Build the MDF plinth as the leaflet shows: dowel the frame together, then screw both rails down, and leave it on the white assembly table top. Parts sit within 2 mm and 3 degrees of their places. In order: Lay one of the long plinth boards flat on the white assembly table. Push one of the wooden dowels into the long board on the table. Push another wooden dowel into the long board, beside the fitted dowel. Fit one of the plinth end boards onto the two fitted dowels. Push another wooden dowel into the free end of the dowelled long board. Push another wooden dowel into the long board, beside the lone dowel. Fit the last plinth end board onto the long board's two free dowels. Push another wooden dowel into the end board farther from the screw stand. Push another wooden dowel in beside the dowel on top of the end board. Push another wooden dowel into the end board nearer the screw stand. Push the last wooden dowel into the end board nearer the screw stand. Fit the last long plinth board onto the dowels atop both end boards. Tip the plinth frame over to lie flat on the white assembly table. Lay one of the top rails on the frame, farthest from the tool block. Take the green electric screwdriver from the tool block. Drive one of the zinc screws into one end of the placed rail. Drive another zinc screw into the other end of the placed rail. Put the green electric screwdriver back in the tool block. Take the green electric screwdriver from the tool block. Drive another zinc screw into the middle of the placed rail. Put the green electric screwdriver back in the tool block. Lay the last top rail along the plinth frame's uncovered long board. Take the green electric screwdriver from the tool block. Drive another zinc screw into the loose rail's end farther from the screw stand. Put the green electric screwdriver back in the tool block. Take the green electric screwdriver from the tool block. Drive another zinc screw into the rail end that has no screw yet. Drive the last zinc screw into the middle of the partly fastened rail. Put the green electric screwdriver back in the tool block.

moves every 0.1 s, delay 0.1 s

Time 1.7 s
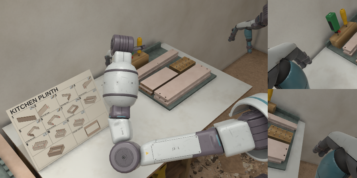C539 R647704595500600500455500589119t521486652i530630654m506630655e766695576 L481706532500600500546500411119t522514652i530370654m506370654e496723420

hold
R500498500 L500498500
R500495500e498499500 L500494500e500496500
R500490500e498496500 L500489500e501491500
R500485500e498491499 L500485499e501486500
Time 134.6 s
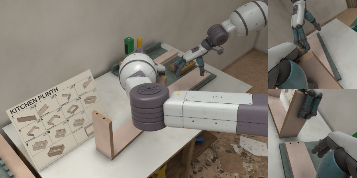C539 R577731564501600499400501500114t521491653i533625654m509625654e703626582 L529726531502600504437505423011t521456651i530425654m506424653e513643404

L501526499
L500521500
hold
L500516499
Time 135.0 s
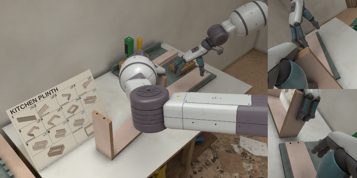C539 R577732564501600499400501500114t521491653i533625654m509625654e703626582 L529729531502600504437505423011t521456651i530425654m506424653e514645404

hold
hold
Ri499500500m500492500
Rt500498500i495502500m498470493
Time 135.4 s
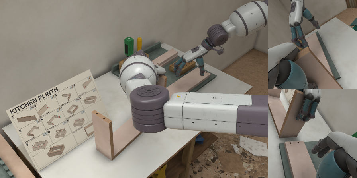C539 R577732564501600499400501500114t521491653i533625654m509625654e703626582 L529729531502600504437505423011t521456651i530425654m506424653e514645404

Rt500496500i491504499m498442470
Rt500496499m500440445
Ri493502499m502462452
hold
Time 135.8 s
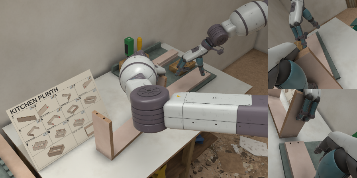C539 R577731564501600500400501500088t521487652i525629653m507560614e703626582 L529729531502600504437505423011t521456651i530425654m506424653e514645404

Rm500497491
Rm500499494
Rt500505501i500499500 Lt505467486i499522491m501511496
R498498502t500509501i499496501 L500513499t502485495i500510497m500505498
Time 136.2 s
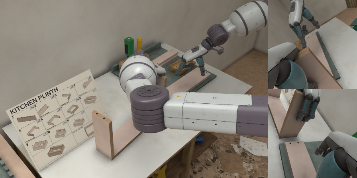C539 R577731564500600500400500500084t521487652i522628653m508554595e703626582 L529729531502600504437505423011t521456651i530425654m506424653e514645404

R498493502t500512501i499493501 L500510499t500501500i501500500m500501500
R499489502t501512501i500493500 L500504500i501500500m500499500
R500486504500499500500t500511500i500493499 L500496500500500500500i500499500e499493499
R502487510t500511500i500494498 L500480499t500499500m500499500e497484497
